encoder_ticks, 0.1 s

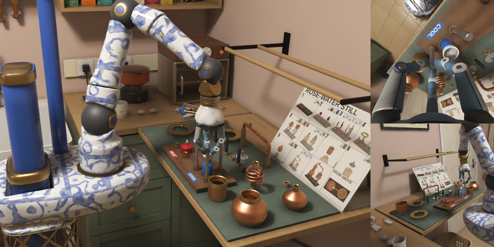R joints -46 21 -84 121 23 57 -67, 371 -162 144, 1 -3 -100, 96 29 0, 12, tips 0 -16 146, 11 7 146, -11 6 147. Torso joints 541. Base. Camera -116 -1215 708, 33 86 -38, 94 -35 3
1523,2283,1092,3429,2313,2697,1289,12,0,-16,146,11,7,146,-11,6,147,541,0,0,2048

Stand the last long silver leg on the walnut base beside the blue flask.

1495,2273,1064,3415,2296,2720,1303,27,0,-24,146,19,12,146,-20,11,147,541,0,0,2048
